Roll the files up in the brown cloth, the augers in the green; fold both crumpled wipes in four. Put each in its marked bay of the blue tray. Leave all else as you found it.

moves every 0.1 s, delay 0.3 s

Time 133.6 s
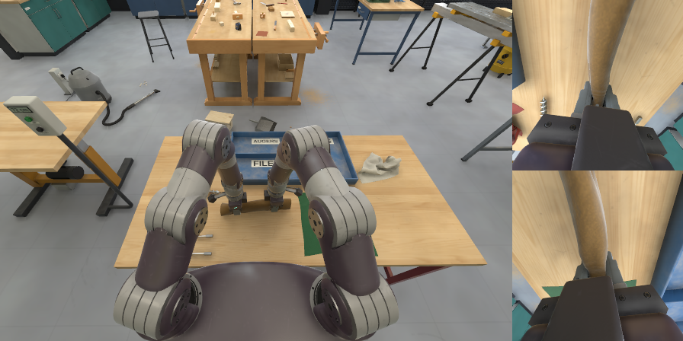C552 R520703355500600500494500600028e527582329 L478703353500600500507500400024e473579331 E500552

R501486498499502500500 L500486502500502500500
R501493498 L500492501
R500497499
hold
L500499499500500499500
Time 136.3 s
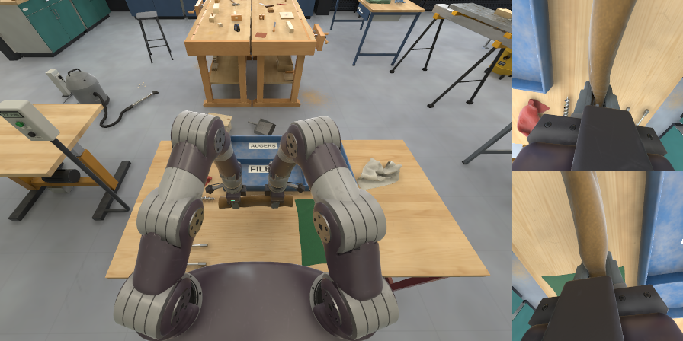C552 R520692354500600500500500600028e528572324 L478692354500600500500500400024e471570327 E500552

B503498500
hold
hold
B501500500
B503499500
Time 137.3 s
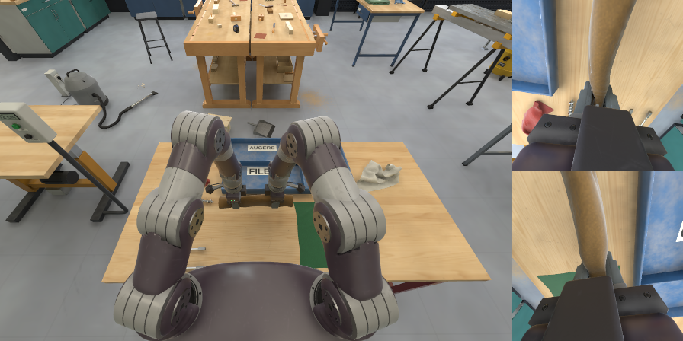C552 R520692354500600500500500600028e528572325 L478692355500600500500500400024e471571327 E500552

B509496500
B509496500
B509496500
B509496500
B509496500
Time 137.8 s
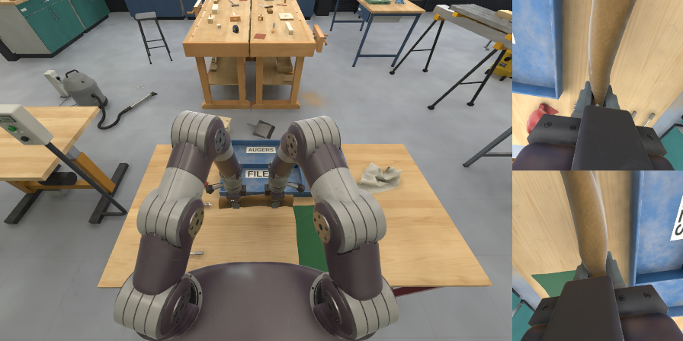C552 R520692354500600500500500600028e528572324 L478692354500600500500500400024e471571327 E500552

B508496500
B507497500
B506498500
B505498500
B504498501
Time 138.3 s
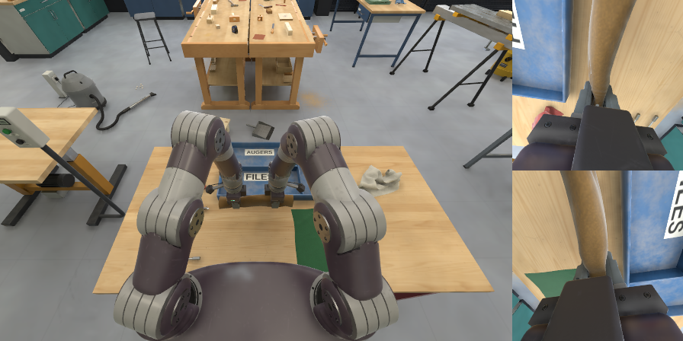C552 R520692354500600499500501600028e528572324 L478692354500600500500500400024e471571327 E500552

hold
hold
B501500499
B503499500
B504498500
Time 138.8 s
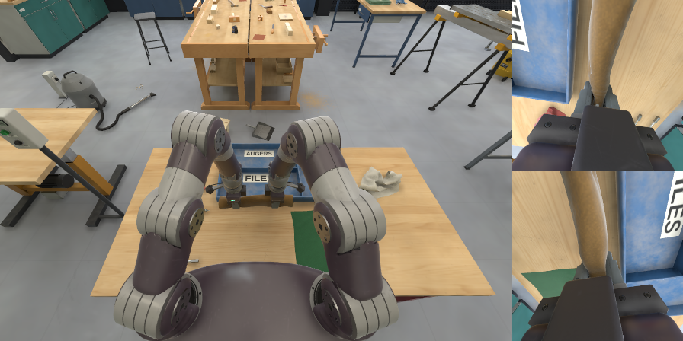C552 R520692354500600499500501600028e528572324 L478692354500600500500500400024e471570326 E500552

B505497500
B507497500
B508497500
B508497500
B509496500
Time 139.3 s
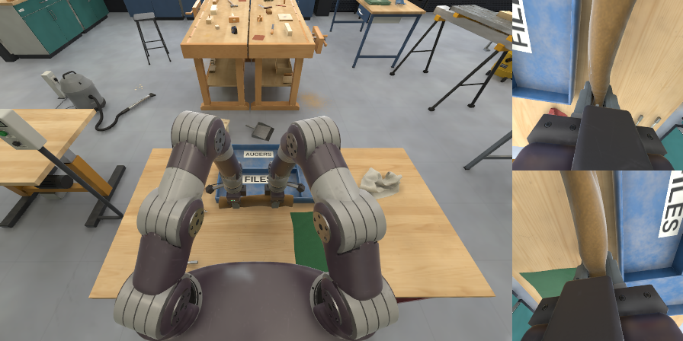C552 R520692354500600499500501600028e528572324 L478692354500600500500500400024e471571327 E500552

B509496501
B509496501
B509496500
B509496500
B508496500
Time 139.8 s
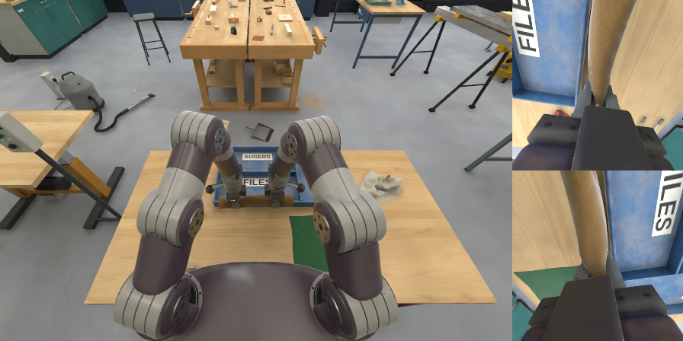C552 R520692354500600500500500600028e528572325 L478692354500600500500500400024e471571327 E500552

B507496500
B506497500
B505498500
B504499500
hold
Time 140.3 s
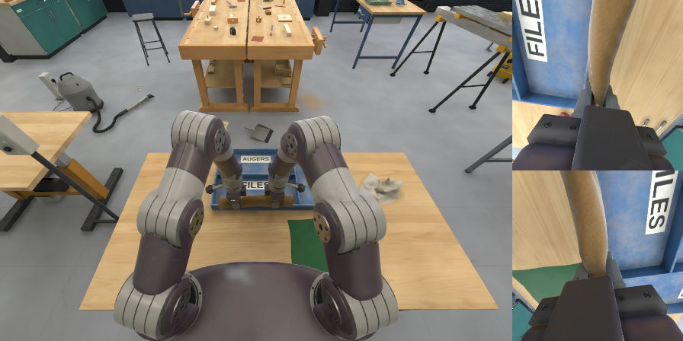C552 R520692354500600499500501600028e528572324 L478692354500600500500500400024e471571327 E500552

B501499500
B502499500
B503499500
hold
hold
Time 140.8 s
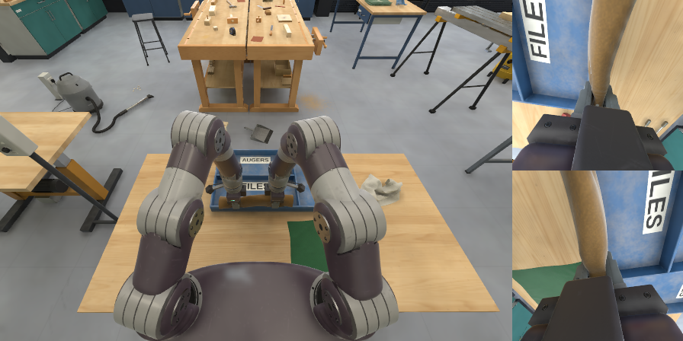C552 R520692354500600500500500600028e528572324 L478692354500600500500500400024e471570327 E500552

hold
hold
hold
hold
L500499500
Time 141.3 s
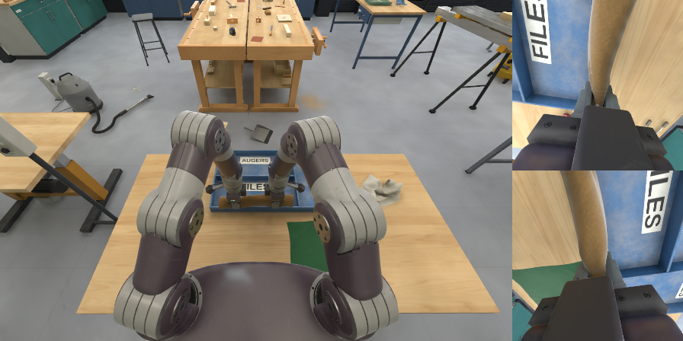C552 R520692354500600500500500600028e528572324 L478692354500600500500500400024e471570327 E500552

R500501504 L500501504
R500504509 L500504509
R500508515 L500507515
R500510519501501500500 L500510520
R500511520 L501511522501501500500
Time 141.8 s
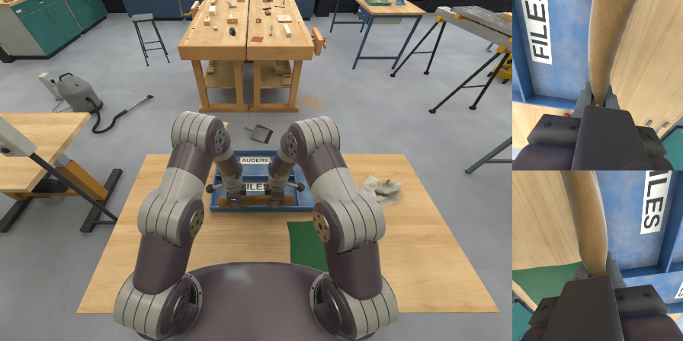C552 R520692356500600499500501600028e528573325 L478693356500600500500500400024e471571327 E500552

R500512519 L501512520
R501514514 L500514514
R500516510 L500516509
R500516507 L500516507
R500514507 L500514507
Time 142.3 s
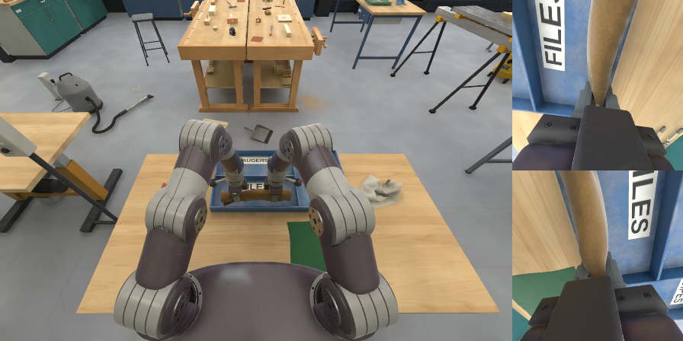C552 R520699366500600499501501600028e528582330 L478699366500600500499500400024e471580332 E500552

R500512507 L501511507
R500510507 L501509507500500499500
R500508507 L500508507
R500507507 L500507508
R500506508 L500506509
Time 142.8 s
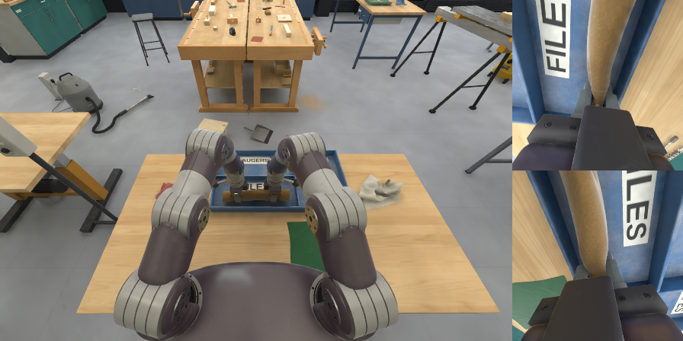C552 R520708370500600500501500600028e529591334 L478708371500600500499500400024e471589336 E500552

R500506509 L500505509
R500506509 L500506509
R500506508 L500506509
R500504509 L500504509
R500503509 L500503508
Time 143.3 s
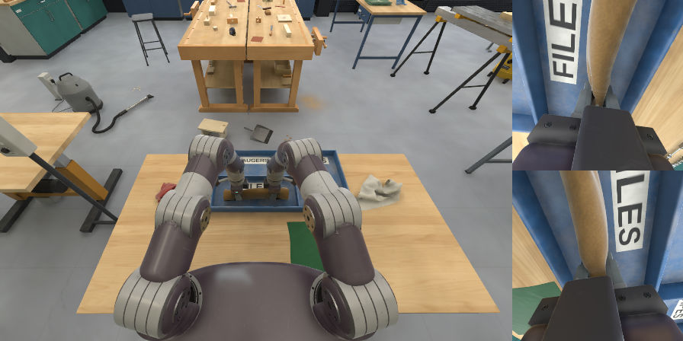C552 R520712375500600500501500600028e529598336 L478712375500600500499500400024e470596338 E500552

R500503508 L500503508
R500502508 L500503509
R500501507 L500502507
R500502505 L500502505
hold
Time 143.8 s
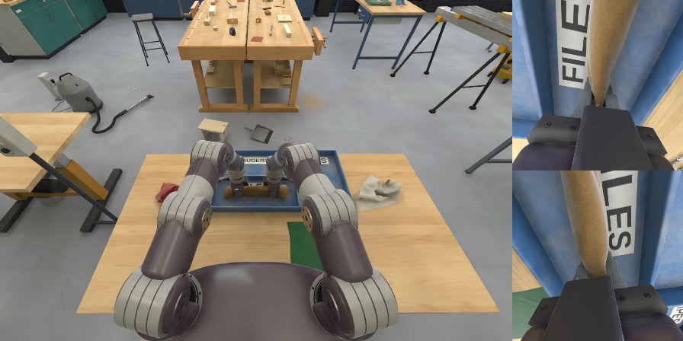C552 R520715381500600500501500600028e529604337 L478715381501600500499500400023e470602339 E500552

hold
hold
hold
hold
R501502499500500500522 L500502499500500501521
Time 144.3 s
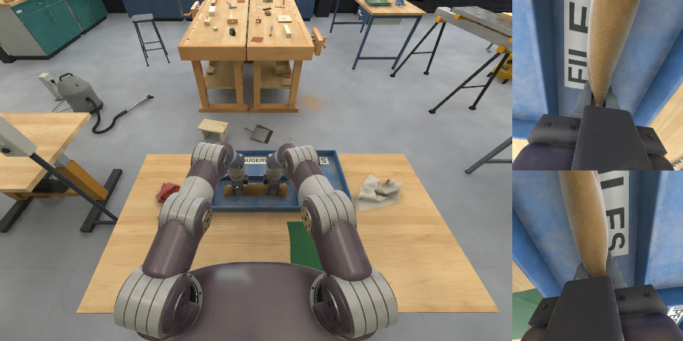C552 R520715383500600500501500600028e530606338 L478715384501600500499500400023e469604340 E500552

hold
R500501499
hold
hold
R500499498 L500498498
hold
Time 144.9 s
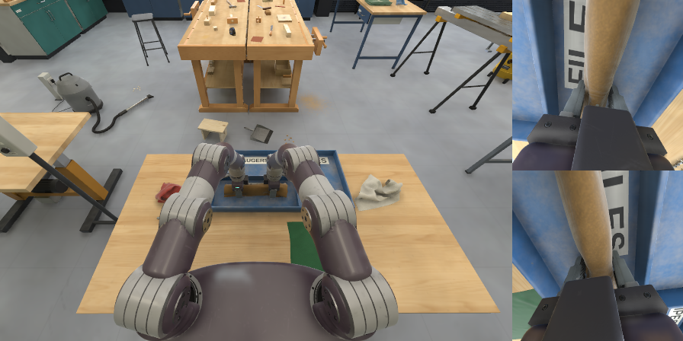C552 R520715383500600500501500600050e530606338 L478716383500600500499500400044e470605339 E500552

R500498499 L500498499
hold
hold
hold
hold
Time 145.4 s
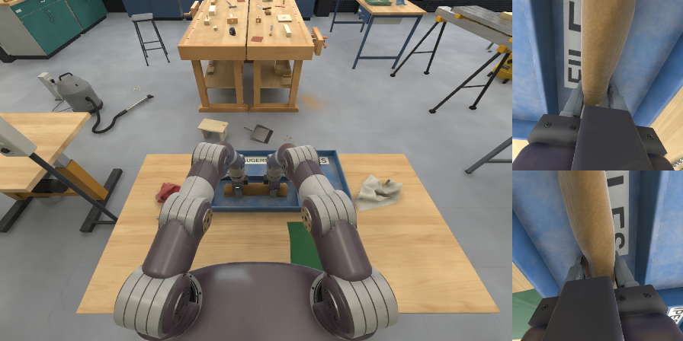C552 R520715383500600500501500600050e530606338 L478715383500600500499500400044e470604339 E500552

hold
R500496499 L500495499
R500492499 L500492499
R500487499 L500488499
R500484499 L500484499
R500483499 L500483499
R500483499 L500483499
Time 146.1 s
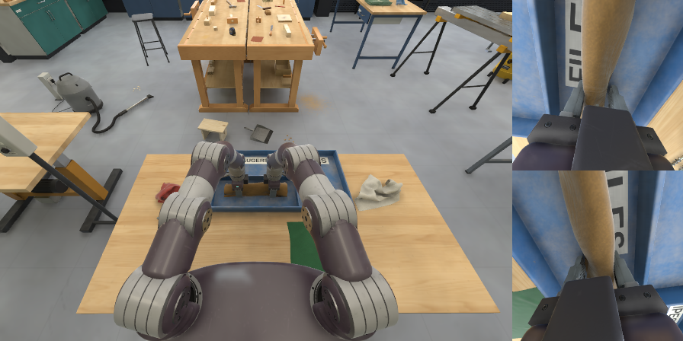C552 R520714383500600500501500600050e530604337 L478714383500600500499500400044e470603339 E500552

R500483498 L500483498
R500483496 L500483496
R500482486 L500483485
R500482476 L500482475
R500481471 L500480470
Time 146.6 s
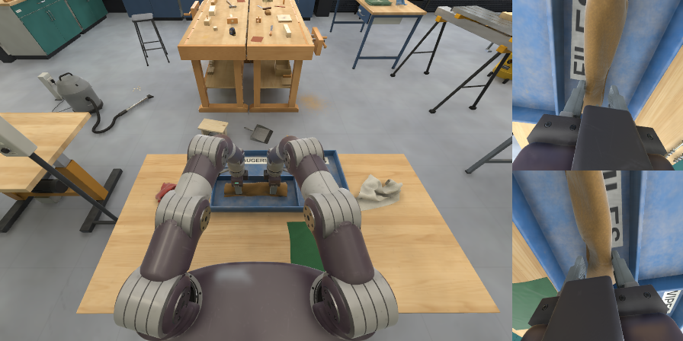C552 R520705383500600500501500600050e530597336 L478705383500600500499500400044e469595338 E500552

R500481470 L499481471
R500485476 L499485477
R500490484 L500490483
R500495491 L500494491
hold
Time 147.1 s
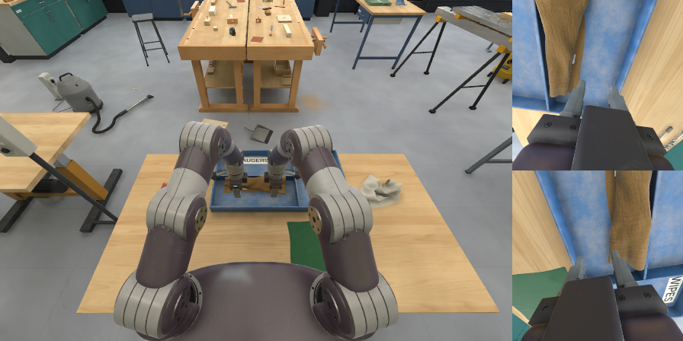C552 R520697373500600501501499600050e529582331 L478697373500600501499501400044e470581333 E500552

hold
hold
R506501504500500500540 L494502504500500500540
R514503511500500500540 L486504511500500500540
R523506518500500500530 L478506518500500500540
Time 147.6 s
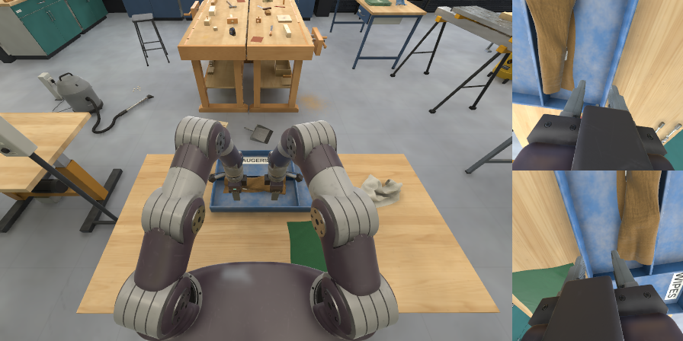C552 R520693367500600500501500600050e529578329 L478693367500600500499500400044e470577331 E500552

R529509523 L472508523500500500511
R531510525 L469509525
R531509525 L468509525
R532509524 L469509525
R531508523 L470509524
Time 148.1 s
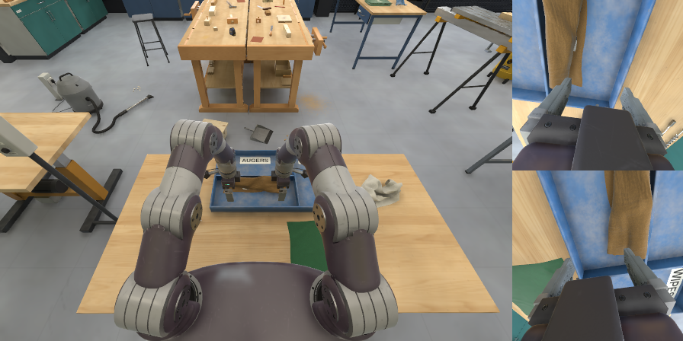C552 R529696374500600499501501600094e535584333 L469696375500600500499500400094e464582335 E500552

R525507519 L475507519
R518505514 L482504514
R509502507 L491502507501500500500
L497500501
hold
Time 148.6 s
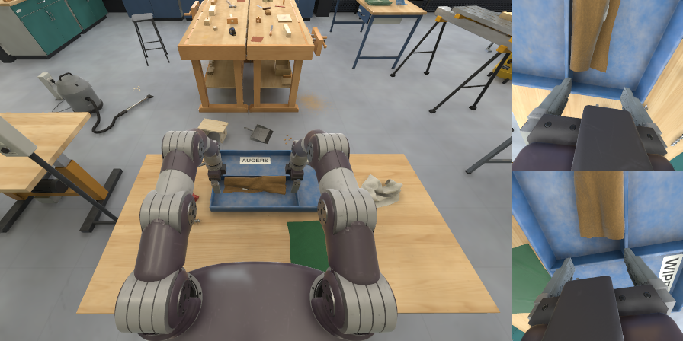C552 R545701387500600499501501600094e546595338 L453701388500600499499499400094e454594339 E500552

R500499498
R501498498500500500460 L499499498500500500460
R502494493500500500460 L496494493500500500460
R503489486500500500460 L492489486500500500460
R506482478500500500472 L488482478501500500479
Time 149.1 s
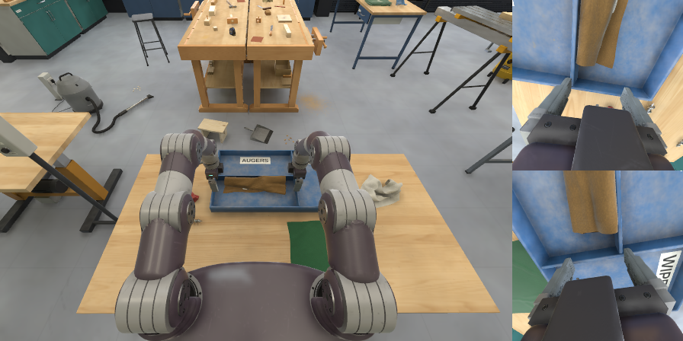C552 R547702389500600500501500600094e547597338 L451702390500600500499500400094e452596340 E500552

R509478472 L484478472
R512480471 L480481468
R514487472500500500500 L478488467
R517494474 L477495466
R519498475 L476499466
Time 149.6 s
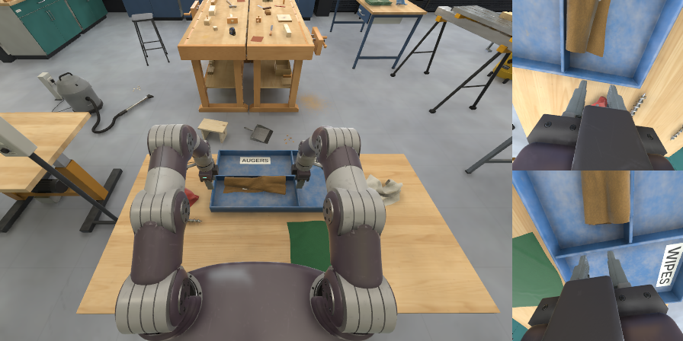C552 R550695381500600500501500600036e549586334 L446695381500600501499501400040e449584336 E500552

R520500475 L476501466
R521500474 L475502465499500501500
R521500475 L475502464
R520500475 L475501464
R520500475 L476501465
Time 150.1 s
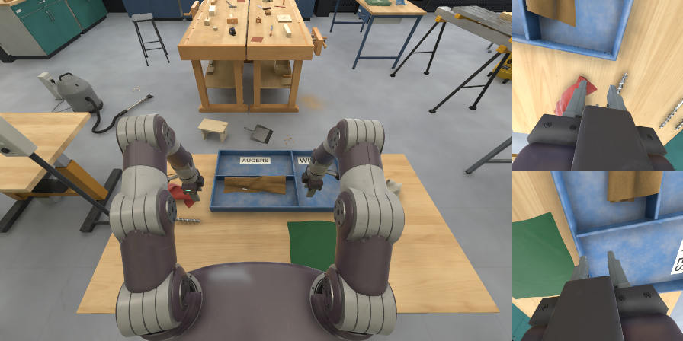C552 R559692367500600500501500600036e555576329 L434693364501600501499501400040e440574330 E500552

R520500475 L476501466
R520500475 L476502466
R520500475 L475502466
R520500475 L475501465
R520500475 L475501465
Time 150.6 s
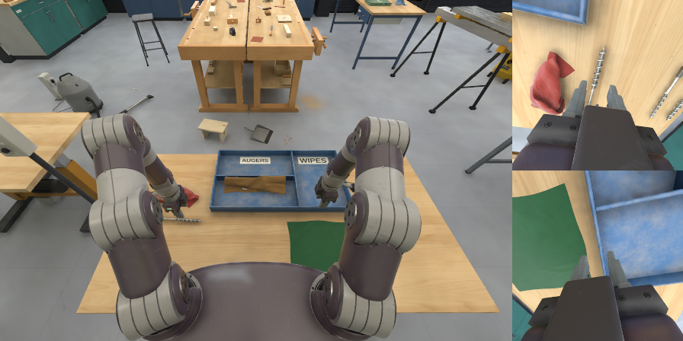C552 R570693354499600500501500600036e563573324 L420694345500600500499500400040e429570324 E500552

R520500475 L475502465
R520500476 L477502466
R516500480 L481501473
R512500486 L486500481
R507500492 L492500490
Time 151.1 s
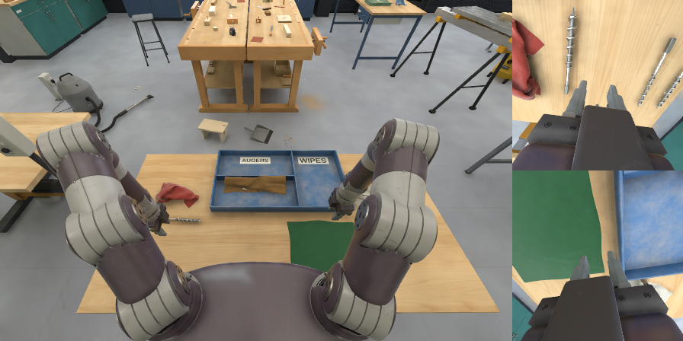C552 R581693341499600500501500600036e572570319 L407695327500600500499500400040e415569316 E500552

L497500496
R500499499
hold
hold
hold
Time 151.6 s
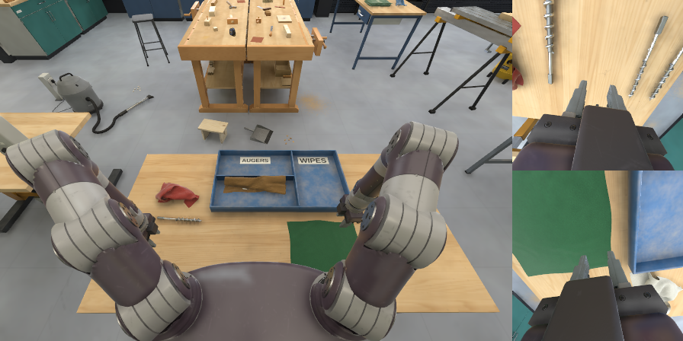C552 R586693334499600500501500600036e576570316 L401696318500600500499500400040e408569311 E500552

B493495500
B481487500
B469478501
B460472501
B456468501
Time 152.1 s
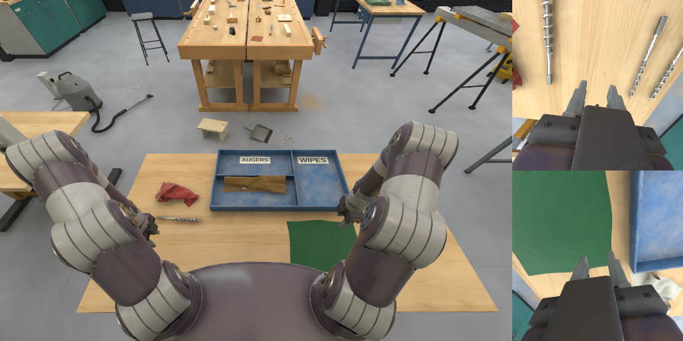C552 R586693333500600500501500600036e577569315 L401696317500600499499499400040e409569310 E500552

B456468501
B460471501
B469478500
B481487500
hold
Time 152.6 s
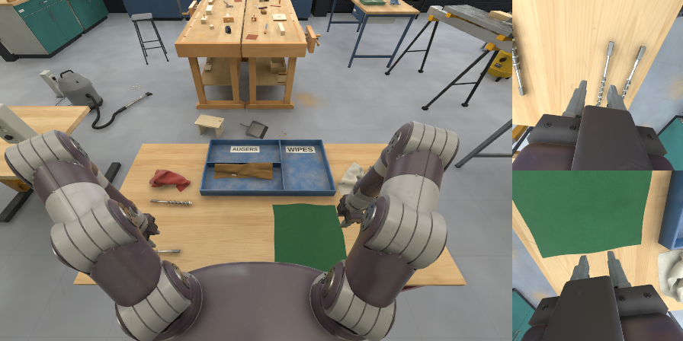C552 R585693335499600500501500600036e574569319 L400695319500600500499500400040e406569314 E500552

hold
hold
hold
hold
hold
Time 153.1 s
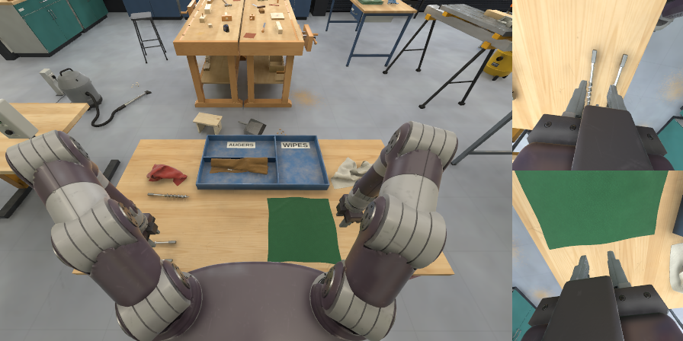C552 R586693335500600500501500600036e576570316 L401696318500600500499500400040e408570311 E500552

hold
hold
L494507501
L487515502500499500500
L480523504500498500500
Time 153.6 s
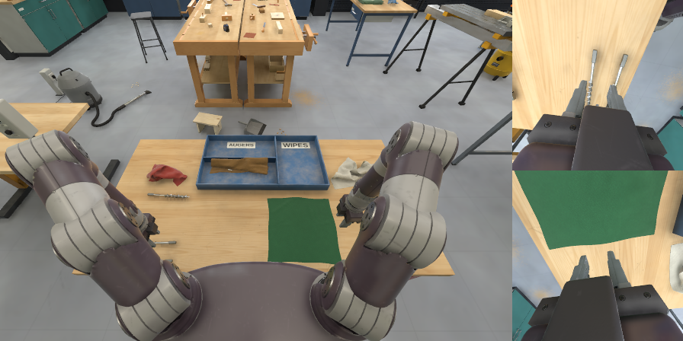C552 R586693335500600500501500600036e576570316 L400696318500600500499500400040e408569311 E500552

L476528506500497500500
L481528504
L489523502
L495519501
L499516499
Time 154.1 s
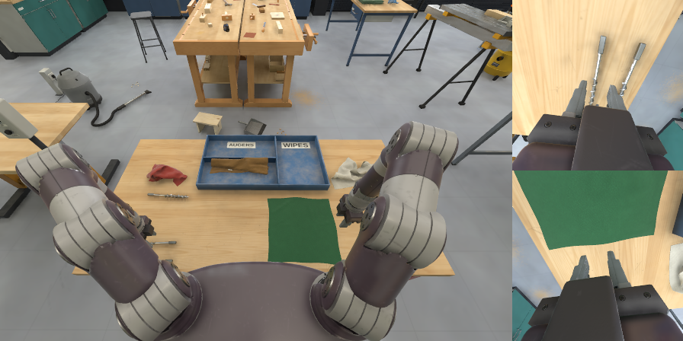C552 R586693334500600500501500600036e576570316 L392707321501600499502499400040e402579312 E500552

L500513499
L500509499
L500504500
L501501499
hold
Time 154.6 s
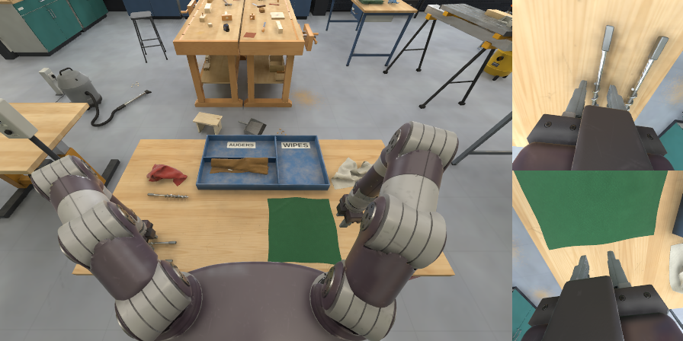C552 R586693334500600500501500600036e576569316 L390717321500600499502499400040e398590314 E500552

hold
L500499499501500500460
hold
hold
hold
hold
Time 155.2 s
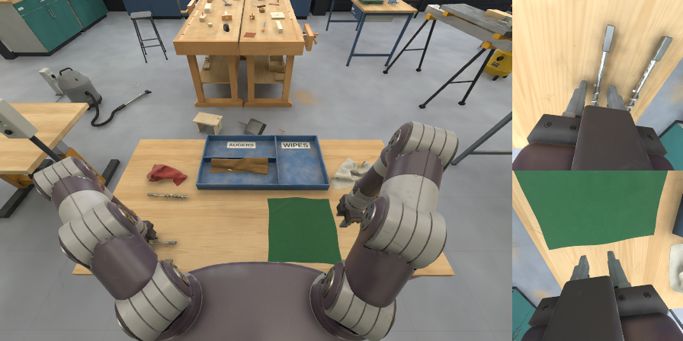C552 R586693334500600500501500600036e576570316 L390718321500600500502500400039e398591314 E500552

hold
L501493499
L502486499
L506481501
L513478502
L527481505
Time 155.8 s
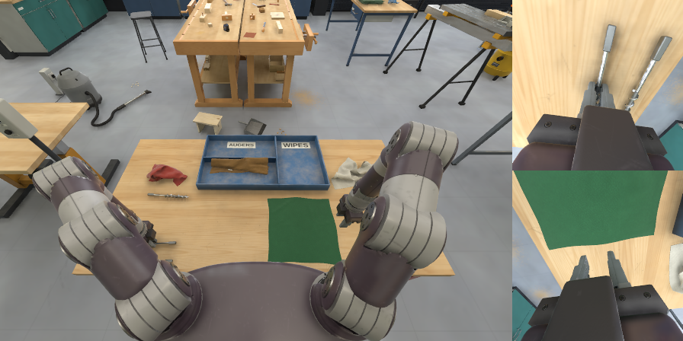C552 R586693334500600500501500600036e576570316 L390717321500600500502500400012e398590314 E500552

L541486509
L548488511
L549488511
L549492511500500499500
L550496512
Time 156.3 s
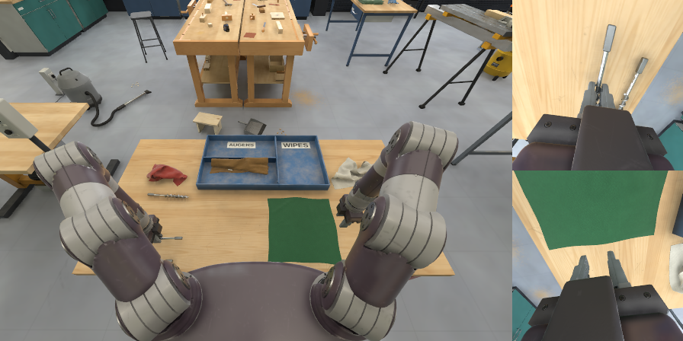C552 R586693334500600500501500600036e576570316 L401707323500600500502500400012e407581317 E500552

L551498513
L552499514
L553499514500501499500
L552498513
L552497514
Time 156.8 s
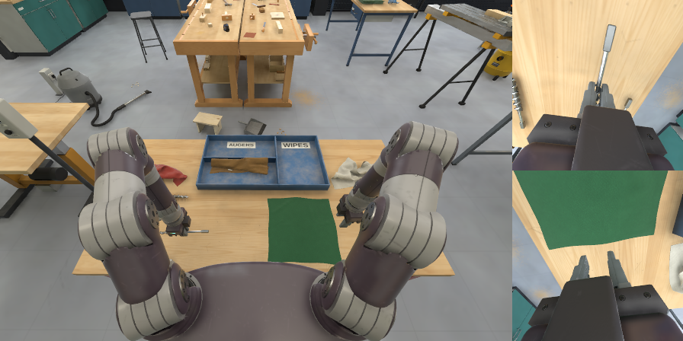C552 R586693334500600500501500600036e576569316 L428705329499600500502500400012e431578324 E500552

L553498514
L553499514
L553498515500501500500
L553498515
L553498514
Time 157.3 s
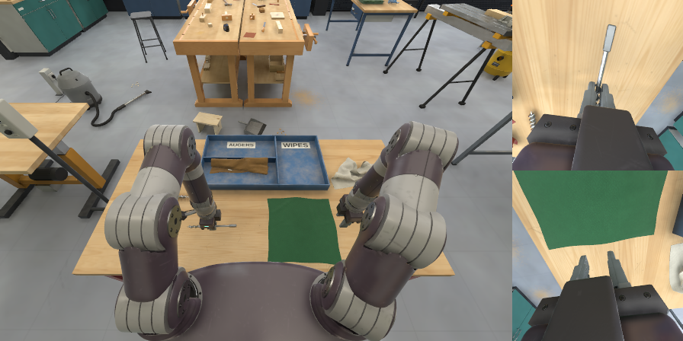C552 R586693334500600500501500600036e576569316 L457705335500600500501500400012e457578328 E500552

L553498514
L553499512501501499500
L553500511
L553500512
L553499512
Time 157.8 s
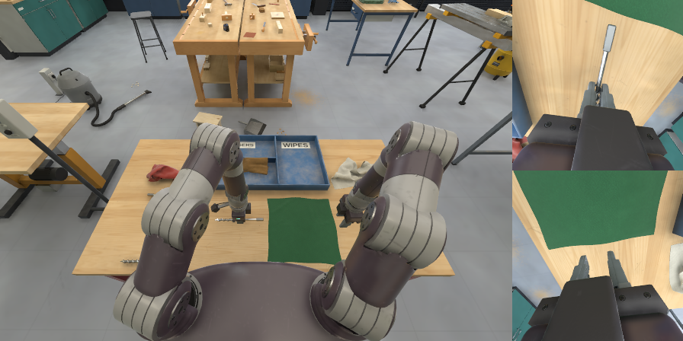C552 R585693334500600500501500600036e576569316 L485704343499600500501500400012e479579327 E500552

L553499512
L553499512500501499500
L553500511
L550502511
L547504510
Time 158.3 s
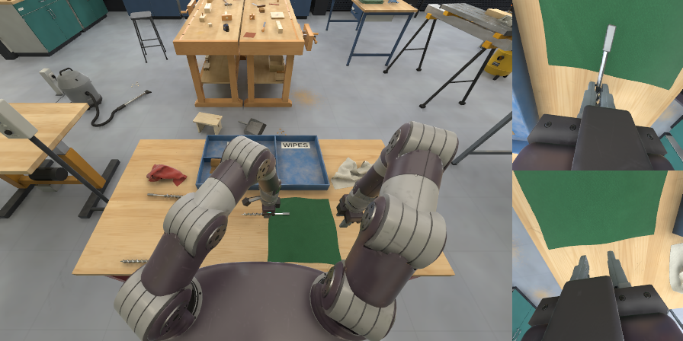C552 R585693334500600500501500600036e575569316 L513704349499600500500500400012e495585322 E500552

L542509509
L537513509
L532515508
L527515506
L515515503
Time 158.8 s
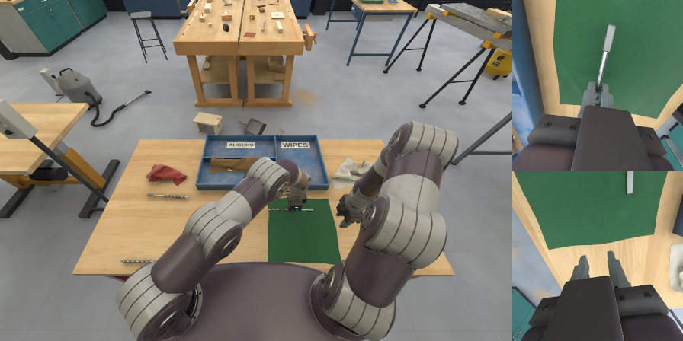C552 R585693334500600500501500600036e575569316 L539707355499600500499500400012e506600319 E500552

L504513501
L500510500
L499507499
hold
hold
